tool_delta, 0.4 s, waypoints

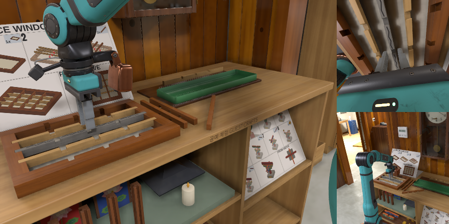R -205 259 570, 0 100 -1, -59 0 81, 28. Camera 307, -2 39 92, 100 4 0

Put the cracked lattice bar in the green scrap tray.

R500501522
